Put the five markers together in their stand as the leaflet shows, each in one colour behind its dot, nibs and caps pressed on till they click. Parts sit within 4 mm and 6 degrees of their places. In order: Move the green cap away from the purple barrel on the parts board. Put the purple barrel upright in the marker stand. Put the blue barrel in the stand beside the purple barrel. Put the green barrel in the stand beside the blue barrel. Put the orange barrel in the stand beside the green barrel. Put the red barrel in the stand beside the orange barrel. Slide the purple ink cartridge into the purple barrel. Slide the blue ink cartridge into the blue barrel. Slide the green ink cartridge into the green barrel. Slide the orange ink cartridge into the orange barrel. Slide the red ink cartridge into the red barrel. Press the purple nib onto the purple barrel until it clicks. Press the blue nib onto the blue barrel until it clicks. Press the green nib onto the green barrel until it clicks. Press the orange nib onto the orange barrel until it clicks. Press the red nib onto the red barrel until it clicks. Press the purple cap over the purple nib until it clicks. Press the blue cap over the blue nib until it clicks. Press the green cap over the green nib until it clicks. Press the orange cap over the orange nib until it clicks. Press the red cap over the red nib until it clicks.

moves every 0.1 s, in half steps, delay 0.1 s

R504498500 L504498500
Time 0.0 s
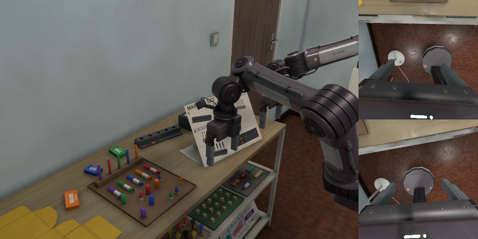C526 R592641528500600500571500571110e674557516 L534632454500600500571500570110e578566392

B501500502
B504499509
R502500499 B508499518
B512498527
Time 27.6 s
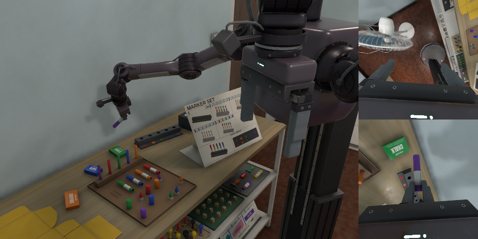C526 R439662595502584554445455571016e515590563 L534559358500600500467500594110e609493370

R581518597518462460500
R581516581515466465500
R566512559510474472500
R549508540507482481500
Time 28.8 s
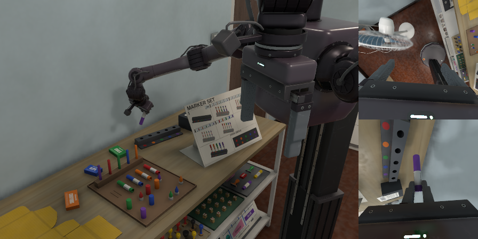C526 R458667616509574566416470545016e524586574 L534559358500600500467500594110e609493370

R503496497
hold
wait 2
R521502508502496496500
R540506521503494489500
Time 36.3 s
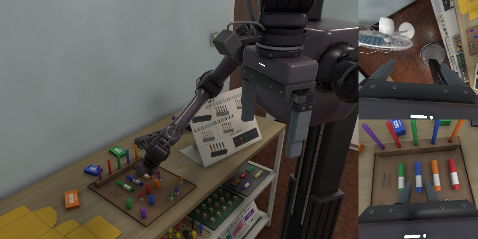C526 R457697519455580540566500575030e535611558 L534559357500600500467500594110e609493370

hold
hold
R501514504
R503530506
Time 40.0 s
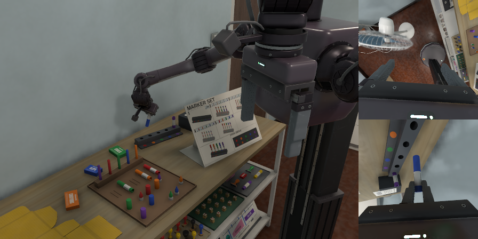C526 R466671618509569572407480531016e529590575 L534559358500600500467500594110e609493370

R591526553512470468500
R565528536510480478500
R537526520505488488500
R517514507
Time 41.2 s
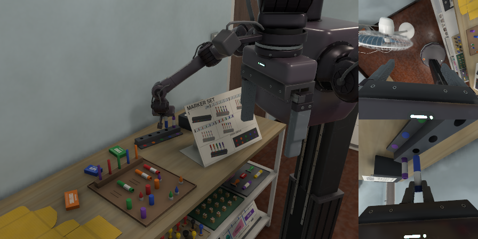C526 R484679629507560579400500509016e537584582 L534559358500600500467500594110e609493370

hold
R503496500
hold
R501500499
R501504499
R500508497
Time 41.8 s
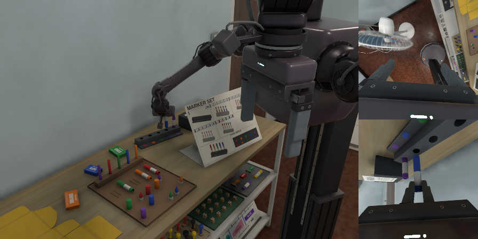C526 R484679629507560579400500509016e537584582 L534559358500600500467500594110e609493370

R500508497
R500508497
R501508499
R504508499
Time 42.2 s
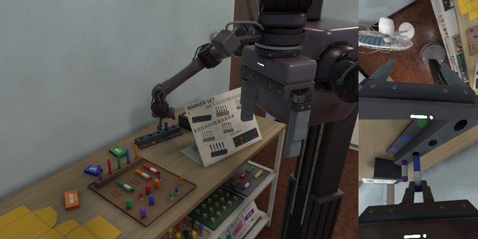C526 R483682629507560579400500510016e537586581 L534559358500600500467500594110e609493370

R503508497
R501508499
hold
hold
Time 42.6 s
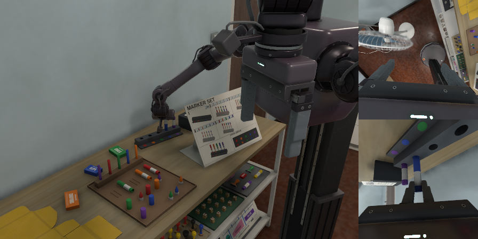C526 R483684629507560579400500509016e536587580 L534559358500600500467500594110e609493370

R504512499
R504524499
R504534496
R503542497496498498514
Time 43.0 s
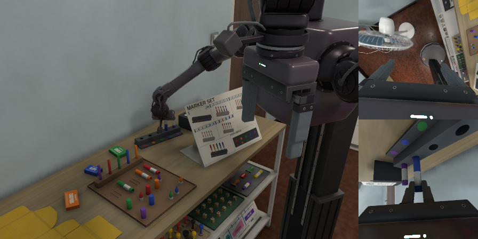C526 R484684629507558581401499510016e536589579 L535559356500600500467500594110e609493370

R503542500
hold
hold
hold
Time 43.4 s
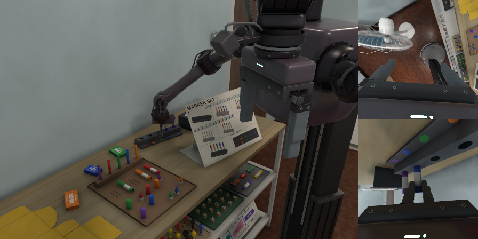C526 R483690629508560580400501509020e536591578 L533559358500600500467500594110e609493370

hold
R502490493
R500476482
R496462466498504504500
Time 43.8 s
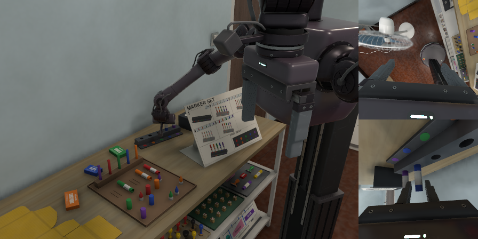C526 R484689629507560580400500509030e536591578 L535559357500600500467500594110e609493370

R485466433492520521500
R473478398484538539500
R466494378480548550500
R461504369479554554500
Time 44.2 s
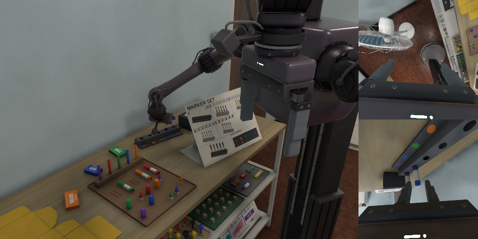C526 R480683614509566574404486524030e537591578 L534559358500600500467500594110e609493370

R461510366478556557500
R459512367478554557500
R461514369477554555500
R462512370476554557500
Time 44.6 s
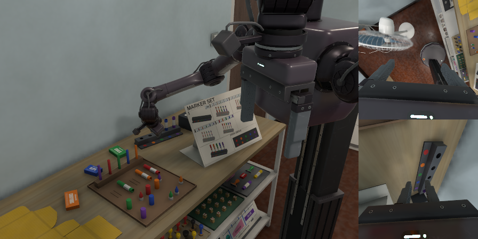C526 R469685582503582557440456567030e538607566 L534559357500600500467500594110e609493370

R463512369477554558500
R463512369478554557500
R463514369477552555500
R462514370478552557500
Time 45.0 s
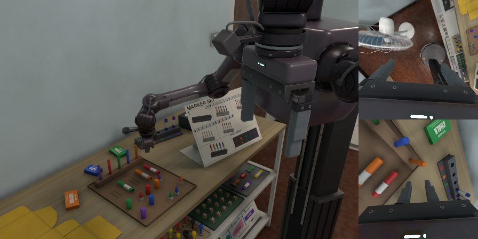C526 R462688557490588545487453588030e542613560 L534559358500600500467500594110e609493370

R465514371478552557500
R466514372477552558500
R469516378477550555500
R472518391480544550500
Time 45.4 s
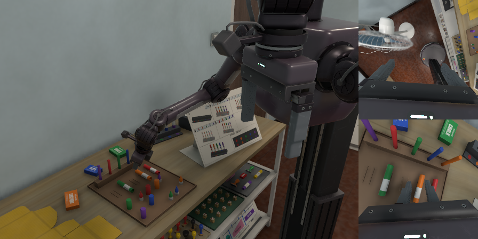C526 R453691528469587539541475588030e540615556 L534559357500600500467500594110e609493370

R480524424487530536500
R490528458493516522500
R497518484497506511500
hold
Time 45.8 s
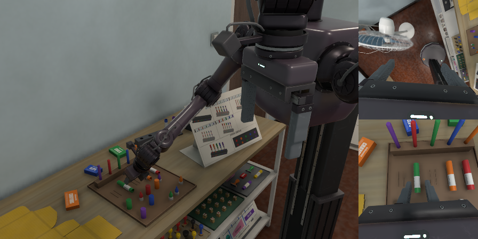C526 R449697510456580540565498576030e531616547 L534559357500600500467500594110e609493370

hold
R503500503500500500500
R501502501
R500514503e492498494
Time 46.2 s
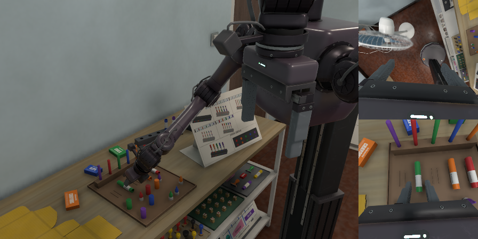C526 R449698510455580540566500575030e531616547 L534559357500600500467500594110e609493370

R501526504
R501532504
R503534500
R503526500
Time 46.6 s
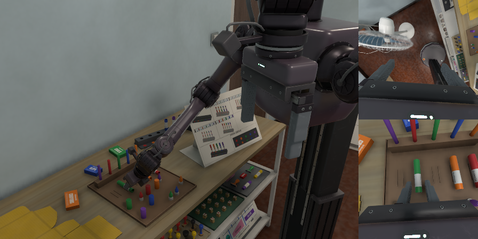C526 R448704510455580540566500575030e530616544 L534559357500600500467500594110e609493370

R501514501500500500469
R501504501
hold
hold
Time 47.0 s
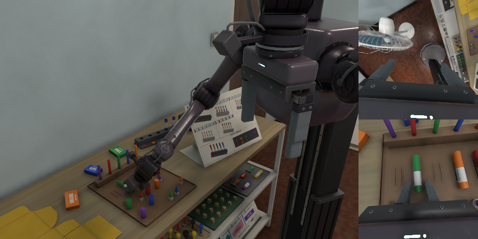C526 R448707510455580540566500575030e529617543 L534559357500600500467500594110e609493370

hold
hold
R501496501
R501476501
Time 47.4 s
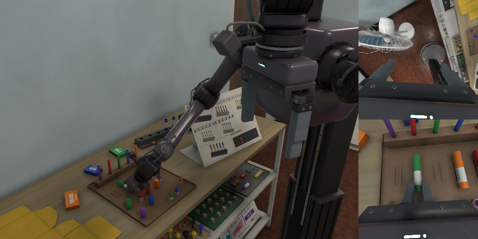C526 R449707510455580540566500575016e529617543 L534559357500600500467500594110e609493370

R501452501500498500500
R498422510502496496500
R493402522503494492500
R485394540507486483500
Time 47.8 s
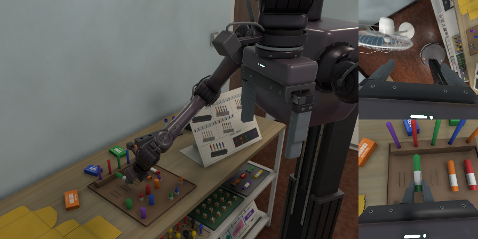C526 R448694511456581539564498577016e531615548 L534559357500600500467500594110e609493370

R478398560510476475500
R474412582513470467500
R473430599516464461500
R478446611518458454500
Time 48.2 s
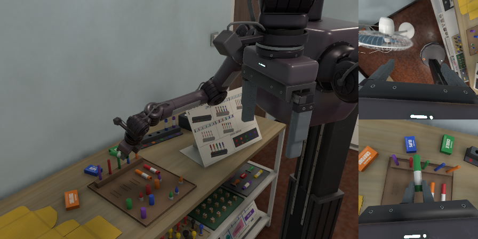C526 R443673526465586538546480587016e538616552 L534559357500600500467500594110e609493370

R483460619520454450500e463496474
R493474624521450449500e450480489
R501482628521450446500e447468507
R514490630523448445500e451458523
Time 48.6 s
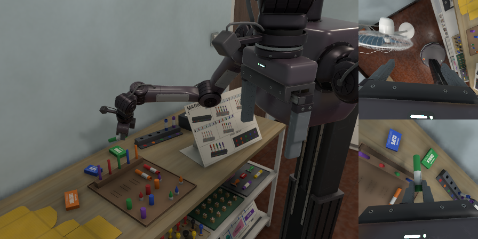C526 R440666556487589543493456589016e530614548 L534559357500600500467500594110e609493370

R524496629523446445500e458452537
R536504627523448445500e470450548
R546508623523448445500
R556512619521448446500
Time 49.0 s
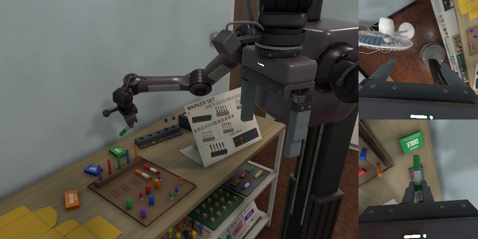C526 R446667584504582557440457567016e524604558 L534559358500600500467500594110e609493370

R565516614521450446500
R571520606521452449500
R574522600518454451500
R577526592517456456500
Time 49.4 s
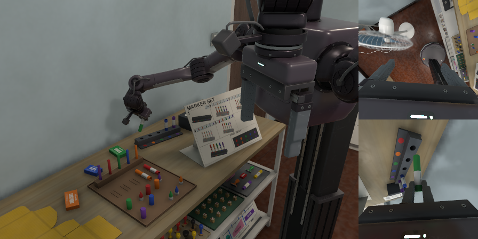C526 R459671606511571570410477537016e526597568 L534559358500600500467500594110e609493370

R574526579516462461500
R554528554510474472500
R530526527505486485500
R514516509503494495500
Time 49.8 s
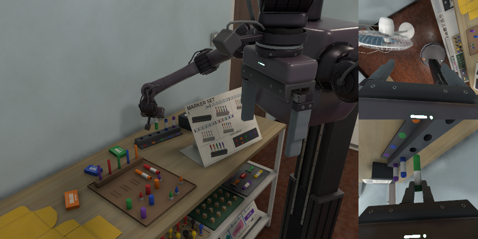C526 R472677622509561579401499513016e532591576 L534559358500600500467500594110e609493370

hold
hold
hold
hold
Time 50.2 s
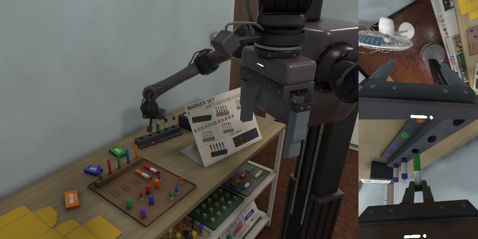C526 R473679622509560579401500511016e533591576 L534559357500600500467500594110e609493370

hold
R503500497
R502504496
R503508495
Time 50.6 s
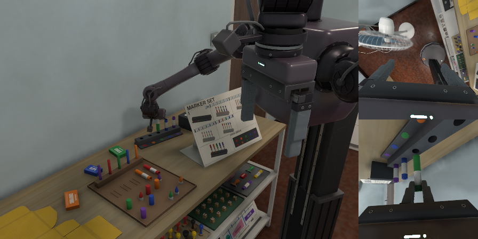C526 R473680622509560579401500511016e532592576 L534559358500600500467500594110e609493370

R504510496
R504510496
R503508497
R503508500
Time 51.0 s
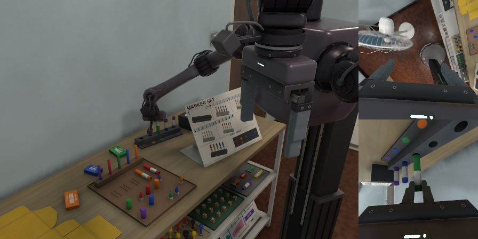C526 R473682621509560579401500511016e532593575 L534559358500600500467500594110e609493370

R503508500
R501506499
hold
R503498497
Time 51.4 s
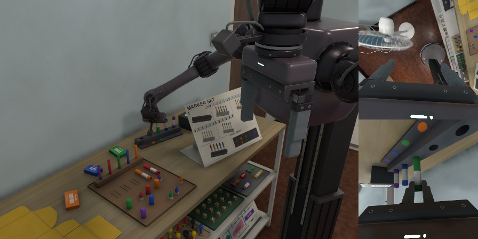C526 R473684622509560579401500511016e532594574 L534559358500600500467500594110e609493370

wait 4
R501496499
hold
hold
hold
R504510499
R503520500
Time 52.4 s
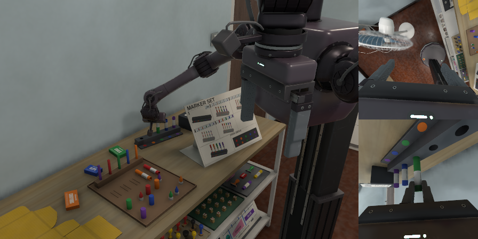C526 R473684622509560579401500511016e531594574 L534559358500600500467500594110e609493370

R503522500
R501518499500500500514
hold
R504500499
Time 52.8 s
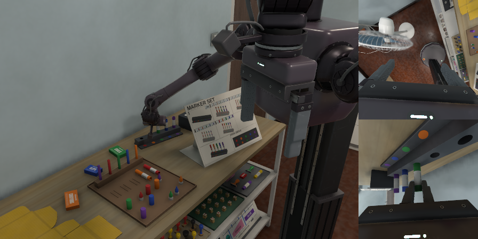C526 R473689622509560579401501511016e530596571 L534559358500600500467500594110e609493370

hold
R503494497
R501474483
R498456464498502504500
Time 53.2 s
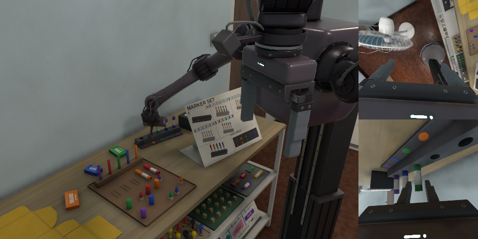C526 R473688621509560579401501511030e531595572 L534559358500600500467500594110e609493370

R485452435490520522500
R475462409484542542500
R469480393479556554500
R470498385477562561500
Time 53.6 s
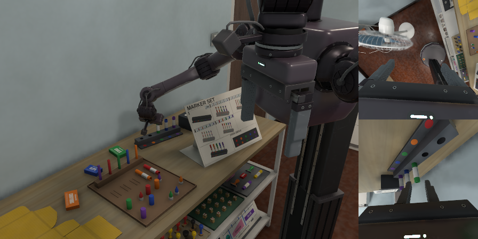C526 R469680608510567574405485526030e533597572 L534559358500600500467500594110e609493370

R473508382475564562500
R481512383474564564500
R488514385475564562500
R492514386475564562500
